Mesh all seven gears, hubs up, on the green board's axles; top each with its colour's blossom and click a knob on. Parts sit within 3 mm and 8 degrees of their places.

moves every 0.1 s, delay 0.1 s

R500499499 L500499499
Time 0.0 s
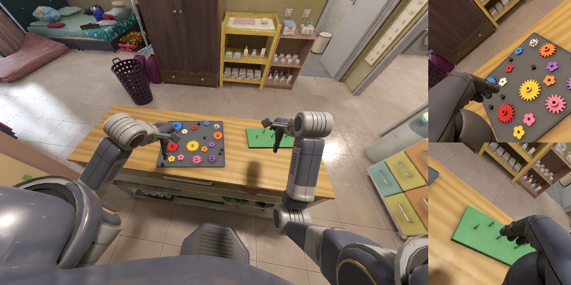C554 R561617337500600500515500599096t515488623i521606624m504606625r487607622l472604602e558625261 L455614327500600500485500401096t515512623i521394624m504394625r487393622l472396602e400611265 E509554

B501501504
B504502515
R500500499 L500500499 B507504529
B511507543
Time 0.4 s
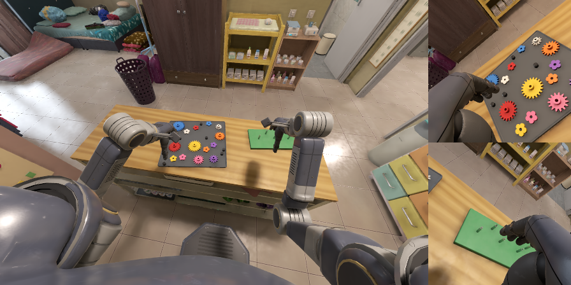C554 R561617337500600500515500599096t515488623i521606624m504606625r487607622l472604602e558625261 L454614327500600500485500401096t515512623i521394624m504394625r487393622l472396602e400611267 E509554

B514509554
B516510563
B517511569
B518512572
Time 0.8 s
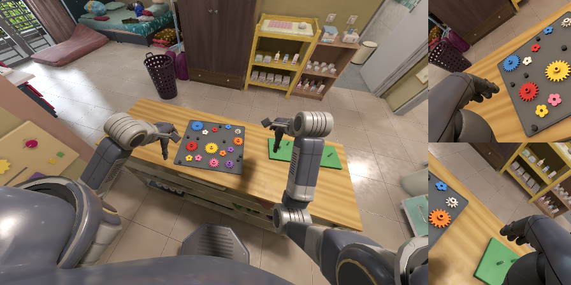C555 R561618337500600500515500599096t515488623i521606624m504606625r487607622l472604602e559625258 L455614327500600500485500401096t515512623i521394624m504394625r487393622l472396602e401611267 E509554

B518512572
B517511568
B516510562
B514508554
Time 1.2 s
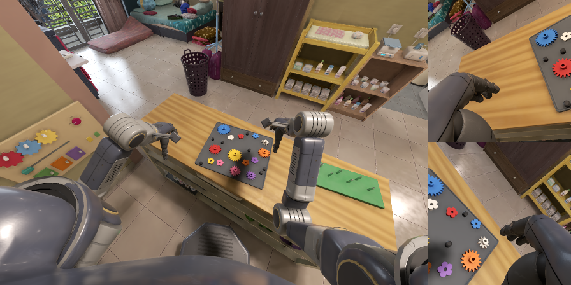C555 R561617336500600500515500599096t515488623i521606624m504606625r487607622l472604602e560625258 L455614326500600500485500401096t515512623i521394624m504394625r487393622l472396602e401611266 E509554

B511506543
B507504529
B503503514
hold
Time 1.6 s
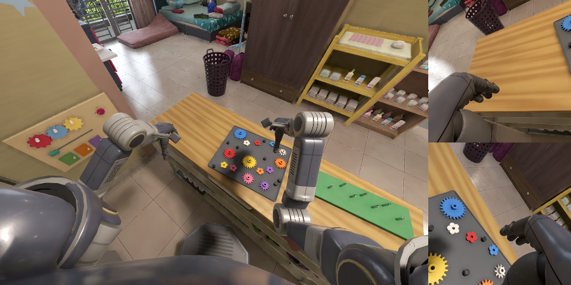C555 R561617336500600499515500599096t515488623i521606624m504606625r487607622l472604602e559625260 L455614326500600500485500401096t515512623i521394624m504394625r487393622l472396602e401611265 E509554

hold
hold
hold
hold
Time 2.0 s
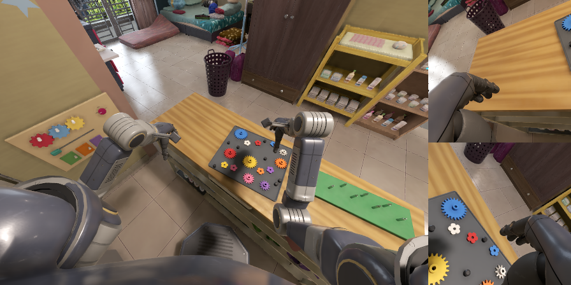C554 R561617337500600500515500599096t515488623i521606624m504606625r487607622l472604602e558625262 L455614327500600500485500401096t515512623i521394624m504394625r487393622l472396602e400611266 E509554

hold
hold
hold
hold
hold
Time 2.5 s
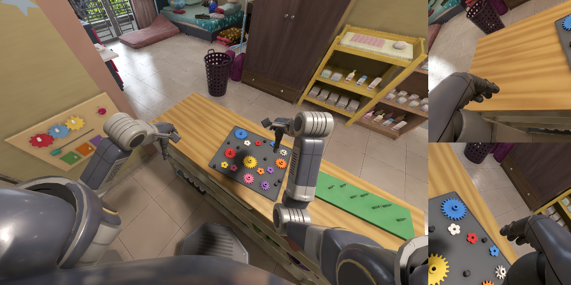C554 R561617337500600500515500599096t515488623i521606624m504606625r487607622l472604602e558625261 L455614327500600500485500401096t515512623i521394624m504394625r487393622l472396602e400611266 E509554

R500502499 L500502499
R500507499e500507501 L500507499e500507501
R500514499e500515502 L500514499e500515502
R501520499e500520500 L501520499e500521501
R501525499e500522497 L501525499e502523496
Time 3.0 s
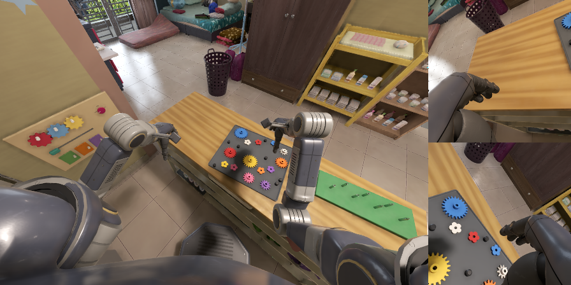C554 R561618337500600500515500599096t515488623i521606624m504606625r487607622l472604602e558625261 L455614327500600500485500401096t515512623i521394624m504394625r487393622l472396602e400611265 E509554

R501525499e500522497 L500525499e501523496
R500521499e500521500 L500521498e500521499
R500519499e500520501 L501519498e500520502
R500520499e500520500 L501520499e500520501
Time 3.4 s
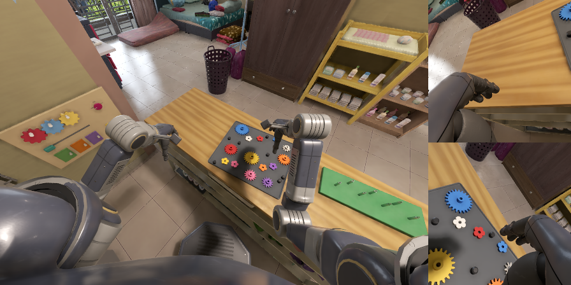C554 R561619337500600500515500599096t515488623i521606624m504606625r487607622l472604602e558625260 L455616327500600500485500401096t515512623i521394624m504394625r487393622l472396602e400612264 E509554

R500519499e500520501 L500519500e500520501
R500519498e500520501 L500518499e500520502
R501520498e500520500 L500520499e500520501
R501520499e500520500 L500520499e500520501
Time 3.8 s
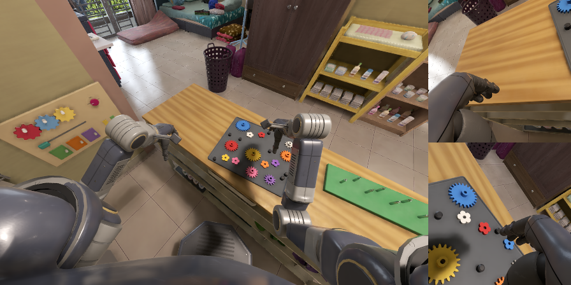C554 R561619337500600500515500599096t515488623i521606624m504606625r487607622l472604602e558625260 L455616327500600500485500401096t515512623i521394624m504394625r487393622l472396602e400612264 E509554

R500516499e501519504 L500516499e499518505
R500509499e501514506 L501509499e498512508
L501502499
hold
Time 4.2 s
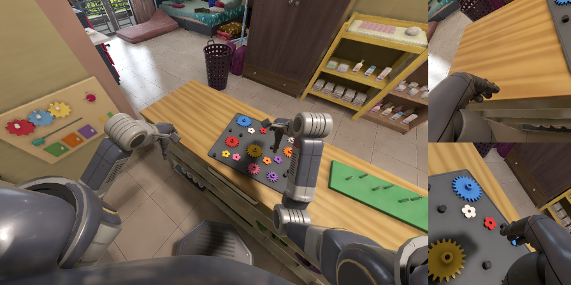C554 R561618337500600500515500599096t515488623i521606624m504606625r487607622l472604602e558625261 L455614327500600500485500401096t515512623i521394624m504394625r487393622l472396602e400611266 E509554

hold
hold
hold
hold
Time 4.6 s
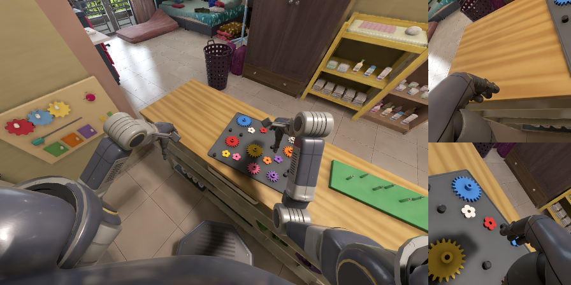C554 R561617337500600500515500599096t515488623i521606624m504606625r487607622l472604602e558625261 L455614327500600500485500401096t515512623i521394624m504394625r487393622l472396602e400611266 E509554

Ri501500500r500494501l500499500
Ri502500500m501500500r500467498l502482507
Rm502500500r502438474l505451500
Ri502500500m502500500r502444453l507437474
Rr503469452l505456455
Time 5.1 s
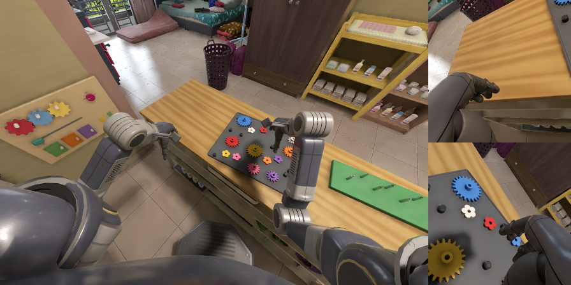C554 R561617337500600500515500599096t515488623i523605624m505606625r487556609l474569608e558625261 L455614327500600500485500401096t515512623i521394624m504394625r487393622l472396602e400611266 E509554

Rl503484459
hold
Rl501500496
Rr501500498l500500498 E494499
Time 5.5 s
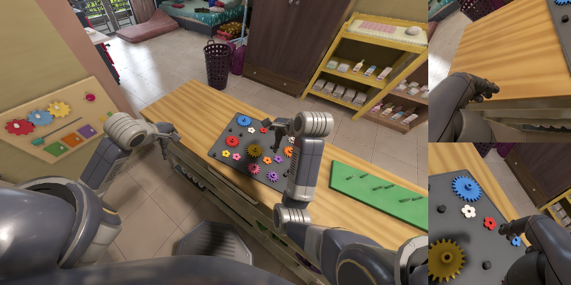C554 R561617337500600500515500599096t515488623i524605624m506606625r490540570l479539562e558625261 L455614327500600500485500401096t515512623i521394624m504394625r487393622l472396602e400611266 E509554

Rl500500498 E474497
Rr500500498 E443494
Rr500501497 E409491
Rr500500498 E382488
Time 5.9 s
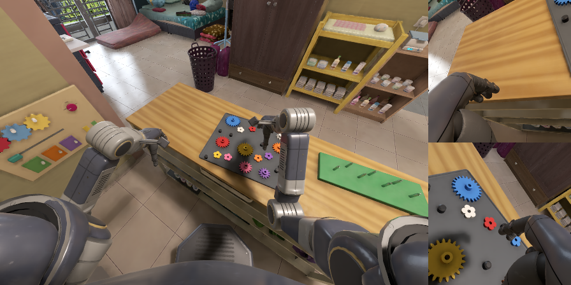C554 R545618344500600500501500600096t515488623i524605624m506606625r490540568l479539560e553625269 L441614319500600500499500400096t515512623i521394624m504394625r487393622l472396602e395611251 E500553

E366486
Rr500500499 E363485
E374486
E398489
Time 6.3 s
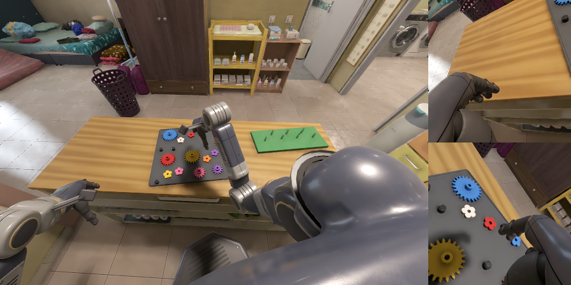C550 R474619350500600500447500585096t515488623i524605624m506606625r490540566l479539560e521626291 L400616273500600500553500415096t515512623i521394624m504394625r487393622l472396602e398612191 E468550

E432493
hold
hold
hold
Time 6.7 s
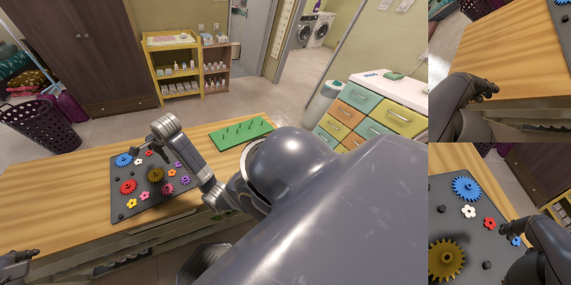C548 R439620337500600500424500565096t515488623i524605624m506606625r490540566l479539560e501627295 L390617242500600500575500434096t515512623i521394624m504394625r487393622l472396602e412613163 E451548

hold
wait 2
R502499500t500501500i500499500m500499500 L500500500
R508498502500503500500t500509501i500488501m500491500 L495503500500499500500
R515498505500508500500t500512501i500485501m500488500 L489506500500496500500
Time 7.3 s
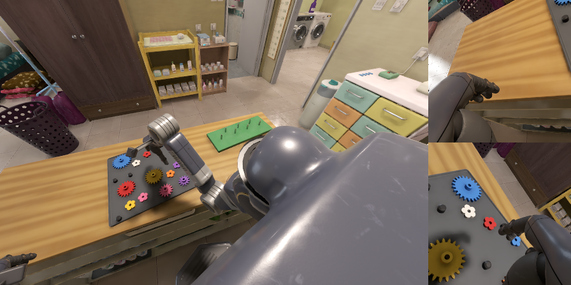C548 R438620337500600500424500565096t515488623i524604625m506606625r490540566l479539560e501627295 L390617242500600500576500435096t515512623i521394624m504394625r487393622l472396602e413613163 E450548

R526498509500513500500t500514501i500487500m500488500 L479512499500492500500
R535497512500517500500t500511500i500489500m500488500 L470518495500488500500
R538497513500519500500t500511500i500488500m500488500 L472520480500485501500
R538497512500519500500t500513500i500487500m500488500 L478519465500484501500e531511485
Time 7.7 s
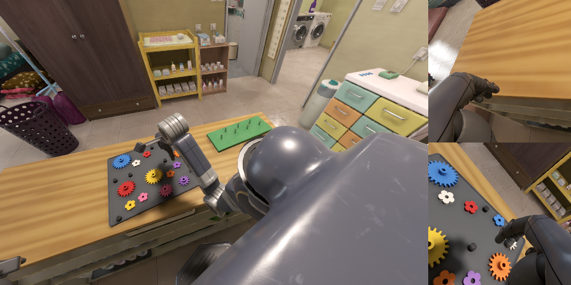C548 R450619341500600500440500580068t515505624i524586625m506590625r490540566l479539560e503628293 L379623240501600500585499447096t515512623i521394624m504394625r487393622l472396602e415615162 E450548

R539496512500519500500t500513500i500488500m500488500 L487516455500486501500e540511481
R537496512500518500500t500511500i500493500m500488500 L494513452500488500500e544510484
R526498509500513499500t500509500i500495500m500490500 L498508465500492500500e533507490
R515499505500507499500t500502500i500496500m500495500 L500504481500496500500e518503495
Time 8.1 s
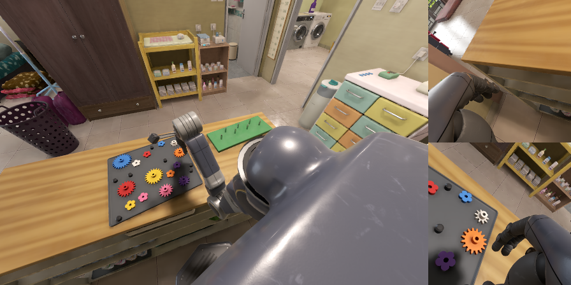C548 R466618347499600500464500593040t515519624i524573625m506574625r490540566l479539560e506630292 L374630221500600500594500465096t515512623i521394624m504394625r487393622l472396602e432620156 E450548

R509499504500504500500t500503500m500497500 L501502488500498500500e511502496
R508499503500504500500t500503499m500497499 L501502488500498500500
R509499502500505500500t501515497i499493499m500492498r500500498l500501498 L501502487499498500500
R510499502500505500500t500503500i500498500m500498500r499500500l500500499 L502502487499498500500
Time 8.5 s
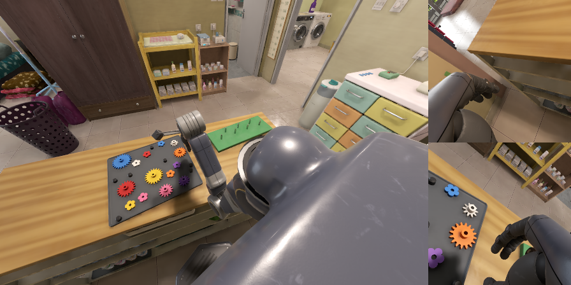C548 R470617348500600500471500596031t515524624i524569625m506569625r490540566l479539560e507630292 L374631215500600500595500468096t515512623i521394624m504394625r487393622l472396602e439621154 E450548

R510499503500504500500t500498501i500501500m500502501r500500501 L499498489500498502500e516514519
R510499503500504500500r500500501l501500501 L498498489501498502500e526532555
R515499506500507500500i500503500 L503505481500496499500e533533575
R527498510500513500500 L505509467499493498500e533521570
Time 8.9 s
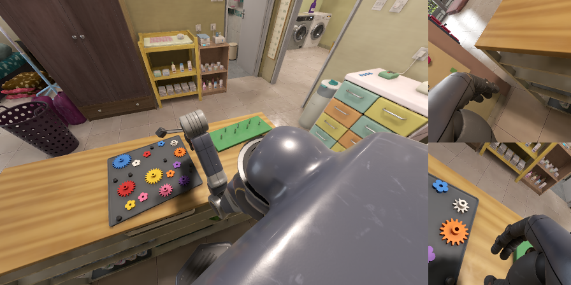C548 R474617350500600500478500597029t515525624i524569625m506569625r490540566l479539559e507630293 L373631210499600501596501471096t515512623i521394624m504394625r487393622l472396602e447628165 E450548

R536496512500518500500 L504508463499492500500e523509551
R539496512500519500500 L504505471499494500500e512504529
R538496512501519499500 L502503483499496500500
R538497512500519499500
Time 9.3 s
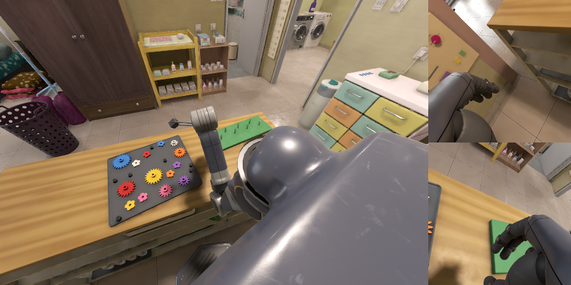C548 R489616355499600500504500600031t515524625i524570625m506570625r490540566l479539559e508630294 L374635197500600500598500481096t515512623i521394624m504394625r487393622l472396602e457634187 E450548

R538497513500519500500 L500500498
R538496513500519500500
R538496513500519500500
R538497513500519499500
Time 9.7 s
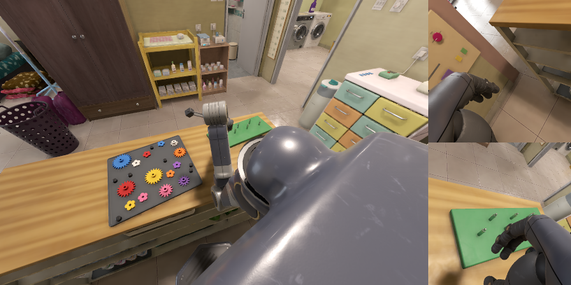C548 R505614361500600500532501595031t515524625i524570625m506570625r490540566l479539559e509629297 L374635196500600500598500482096t515512623i521394624m504394625r487393622l472396602e457634188 E450548

R537497513501519499500
R537496512501519500500
R534496511500517500500
R525498508500513499500
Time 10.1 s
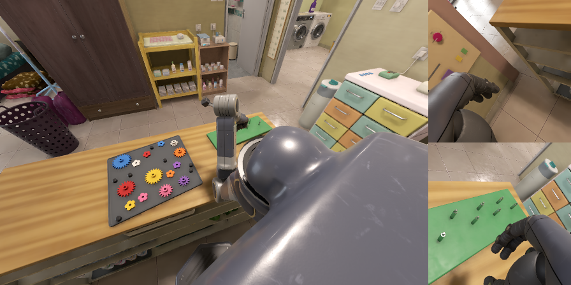C548 R520613366500600500555500584031t515524625i524570625m506570625r490540566l479539559e509627303 L374635196500600499598500482096t515512623i521394624m504394625r487393622l472396602e457634188 E450548

R515499504500508499500
R507499501
hold
R500499499
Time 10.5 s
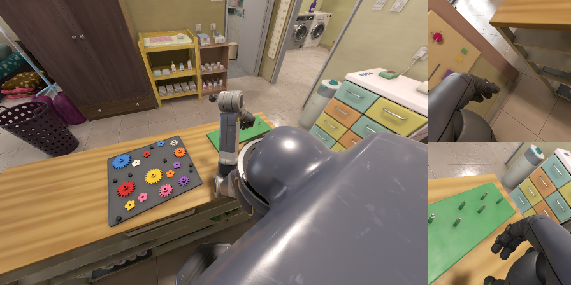C548 R527613368500600500566500575031t515524625i524570625m506570625r490540566l479539559e509625306 L374635196500600499598500482096t515512623i521394624m504394625r487393622l472396602e457634188 E450548

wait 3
L501499499
hold
hold
R501499499
hold
hold
R504497502501496500500
R508494505501490500500
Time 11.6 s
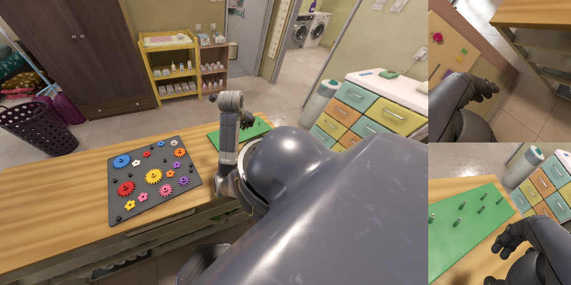C548 R527612368500600500565500576031t515524625i524570625m506570625r490540566l479539559e509625306 L374635196500600499598500482096t515512623i521394624m504394625r487393622l472396602e457634188 E450548

R511491508500486500500
R513490510500484500500
R514490511500483500500
R514490511500482500500
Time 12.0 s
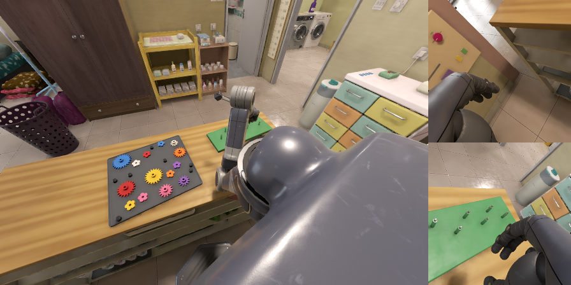C548 R532609373501600500547500588031t515524625i524570625m506570625r490540566l479539559e511623310 L374635196500600499598500482096t515512623i521394624m504394625r487393622l472396602e457634188 E450548

R514489511500482500500
R514489510501482501500
R514490510501482501500
R514490510500482500500
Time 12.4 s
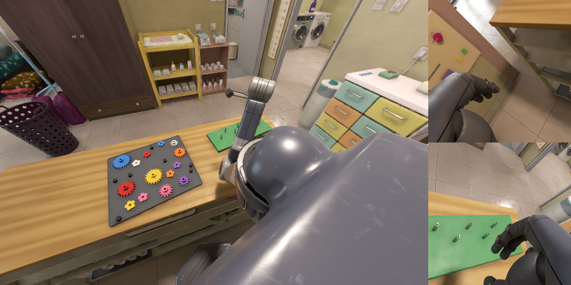C548 R538604378500600500521500598031t515524625i524570625m506570625r490540566l479539559e515619317 L374635196500600499598500482096t515512623i521394624m504394625r487393622l472396602e457634188 E450548

R514489511500483500500
R514489511500483500500
R514490510500482500500
R514489510501482500500e520486513
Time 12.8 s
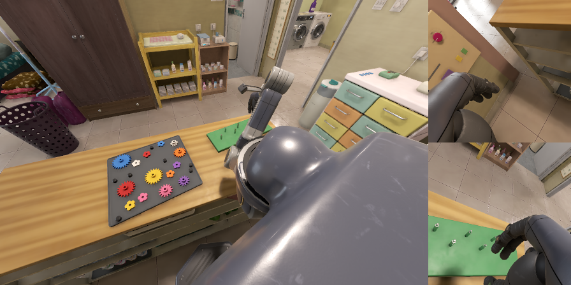C548 R544600383500600499494501600031t515524625i524570625m506570625r490540566l479539559e521613325 L374635196500600499598500482096t515512623i521394624m504394625r487393622l472396602e457634188 E450548

R514489511501483500500e539490506
R514490511500483500500e544490503
R514491510500483500500e536486504
R513489510501482500500e529483505
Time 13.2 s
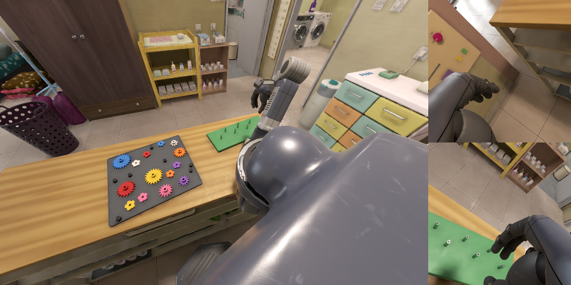C548 R550596388500600500468501595031t515524625i524570625m506570625r490540566l479539559e535607329 L374635196500600499598500482096t515512623i521394624m504394625r487393622l472396602e457634188 E450548

R513489510501482501500e526481506
R514490510500483501500e523480506
R512491508500485500500e518481506
R510492506501488500500e513484504
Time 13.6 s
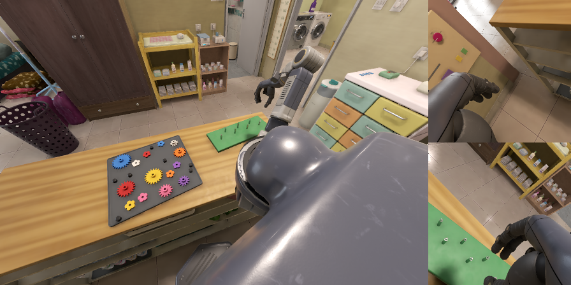C548 R556592393500600499444500583031t515524625i524570625m506570625r490540566l479539559e547599332 L374635196500600499598500482096t515512623i521394624m504394625r487393622l472396602e457634188 E450548

R506495503501493500500
hold
hold
hold
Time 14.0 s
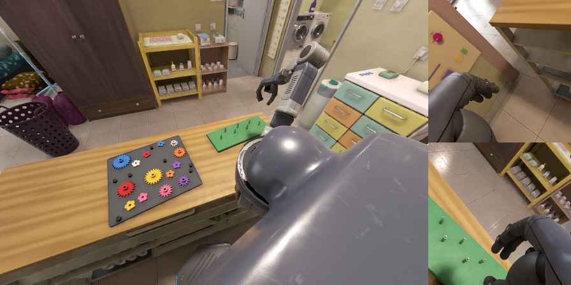C548 R557590395500600500437500577031t515524625i524570625m506570625r490540566l479539559e551594333 L374635196500600499598500482096t515512623i521394624m504394625r487393622l472396602e457634188 E450548

hold
hold
R500498498
hold
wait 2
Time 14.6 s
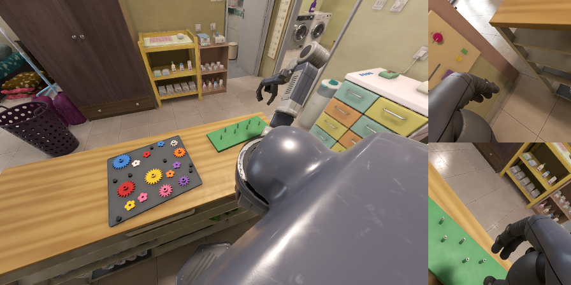C548 R557590394500600500437500578031t515524625i524570625m506570625r490540566l479539559e550594333 L374635196500600499598500482096t515512623i521394624m504394625r487393622l472396602e457634188 E450548

R494499497e502504497
R486499494e502507495
R474499491500501500500e499512493
R463499488500502500500e496515492
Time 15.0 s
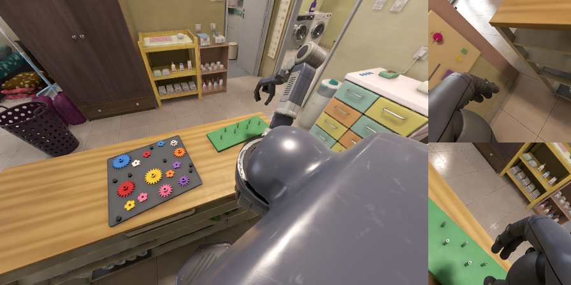C548 R553590393500600500437500578031t515524625i524570625m506570625r490540566l479539559e551596332 L374635196500600499598500482096t515512623i521394624m504394625r487393622l472396602e457634188 E450548

R455499485500502500500e493516492
R451499483e491514494
R450499483500502501500e489512496
R450500484500502501500e486510498
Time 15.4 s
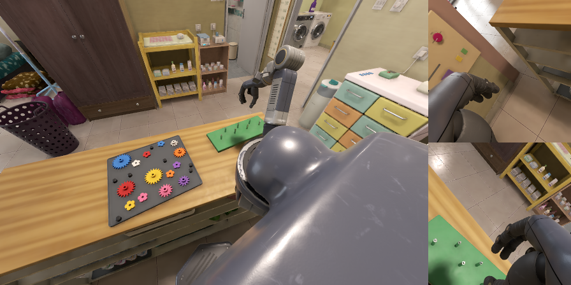C548 R533590387500600500439500579031t515524625i524570625m506570625r490540566l479539559e548602329 L374635196500600499598500482096t515512623i521394624m504394625r487393622l472396602e457634188 E450548

R451499484500502500500e490506499
R451499484500502500500e498502499
R450499484500502501500e504497500
R451499484499502501500e506493503
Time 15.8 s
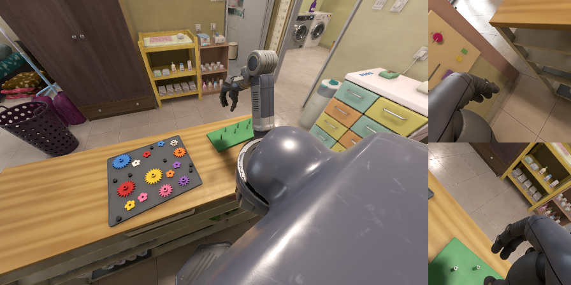C548 R511590381501600501442500581031t515524625i524570625m506570625r490540566l479539559e545605328 L374635196500600499598500482096t515512623i521394624m504394625r487393622l472396602e457634188 E450548

R451499484499502501500e506488507
R450499484500502501500e504484511
R450499484500502501500e502479514
R451499484500502501500e493479516
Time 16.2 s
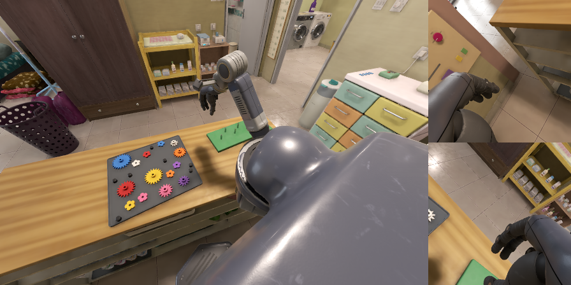C548 R489590374500600500444500583031t515524625i524570625m506570625r490540566l479539559e547600331 L374635196500600499598500482096t515512623i521394624m504394625r487393622l472396602e457634188 E450548

R451499484500502501500e480485516
R451500484500502501500
R451502485500503500500
R453507485
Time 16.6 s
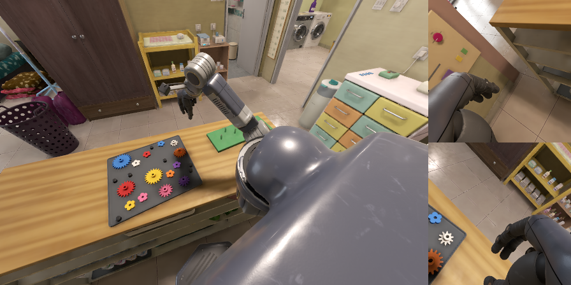C548 R467590368500600500447500585031t515524625i524570625m506570625r490540566l479539559e540593338 L374635196500600499598500482096t515512623i521394624m504394625r487393622l472396602e457634188 E450548

R463521487500501500500
R475536491500501501500e491518491
R487545495e504525485
R497549498e511530480
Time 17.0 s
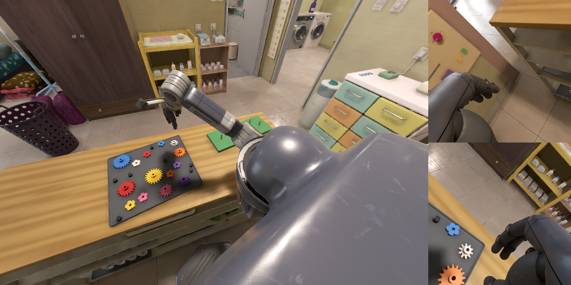C548 R453602363500600500449500586031t515524625i524570625m506570625r490540566l479539559e529595338 L375635196500600500598500482096t515512623i521394624m504394625r487393622l472396602e458634188 E450548

R501551499e511532475 L501500499
R501551499e508533472
R501548499
R501543499
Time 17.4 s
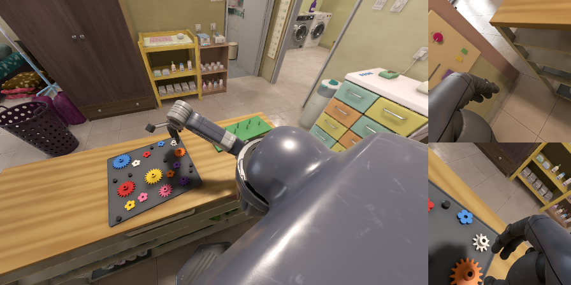C548 R452624363500600499449500586031t515524625i524570625m506570625r490540566l479539559e533609328 L374635195500600499598500482096t515512623i521394624m504394625r487393622l472396602e457634188 E450548

R501530500
R501518499
R501508500
hold
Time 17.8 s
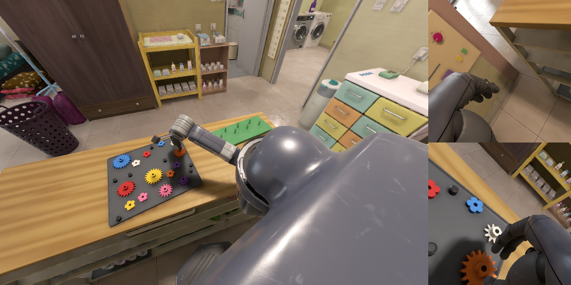C548 R452636363500600500449500586031t515524625i524570625m506570625r490540566l479539559e535616320 L374635196500600499598500482096t515512623i521394624m504394625r487393622l472396602e457634188 E450548

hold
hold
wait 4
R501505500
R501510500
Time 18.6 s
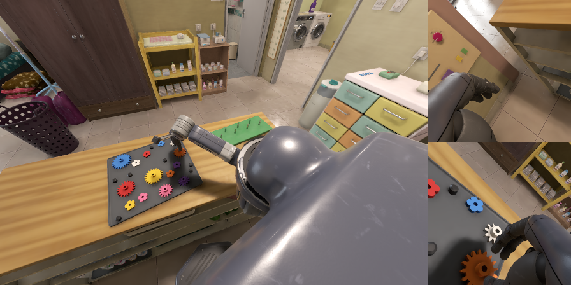C548 R452636363500600500449500586031t515524625i524570625m506570625r490540566l479539559e535616320 L375635196500600499598500482096t515512623i521394624m504394625r487393622l472396602e457634188 E450548

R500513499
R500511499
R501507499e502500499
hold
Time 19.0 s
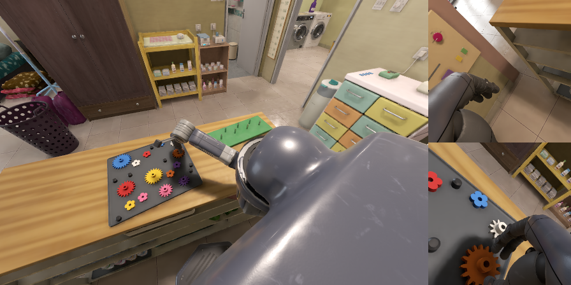C548 R452642363500600500449500586031t515524625i524570625m506570625r490540566l479539559e536618317 L375635196500600499598500482096t515512623i521394624m504394625r487393622l472396602e457634188 E450548

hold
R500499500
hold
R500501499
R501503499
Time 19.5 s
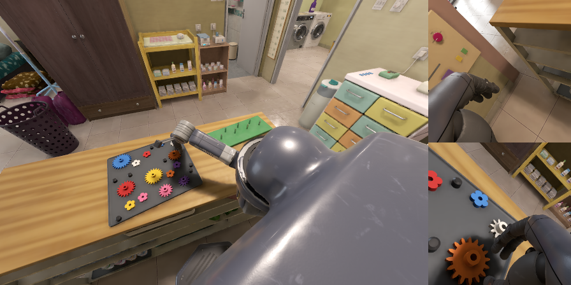C548 R452642363500600500449500586031t515524625i524570625m506570625r490540566l479539559e536618317 L374635196500600499598500482096t515512623i521394624m504394625r487393622l472396602e457634188 E450548

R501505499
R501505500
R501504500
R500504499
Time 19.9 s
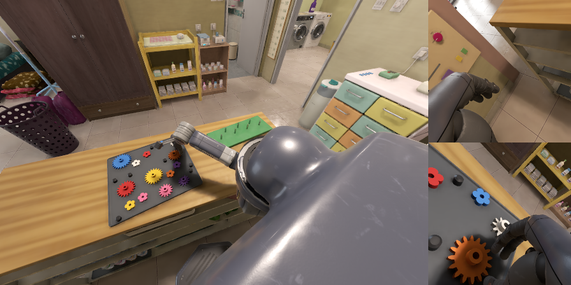C548 R452644364500600500449500586031t515524625i524570625m506570625r490540566l479539559e536619316 L374635196500600499598500482096t515512623i521394624m504394625r487393622l472396602e457634188 E450548

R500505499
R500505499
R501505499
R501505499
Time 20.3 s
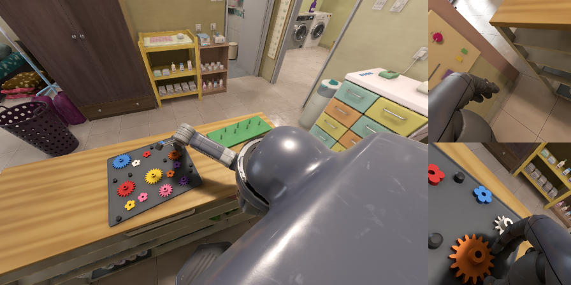C548 R452646364500600500449500586031t515524625i524570625m506570625r490540566l479539559e537619315 L374635196500600499598500482096t515512623i521394624m504394625r487393622l472396602e457634188 E450548

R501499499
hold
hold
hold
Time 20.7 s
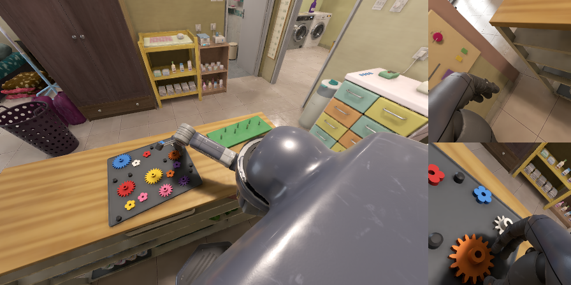C548 R452646364500600500449500586031t515524625i524570625m506570625r490540566l479539559e537620315 L374635196500600499598500482096t515512623i521394624m504394625r487393622l472396602e457634188 E450548

hold
hold
R501494499t500498500i500502501m500502500
R501486499
R500478499i500501500
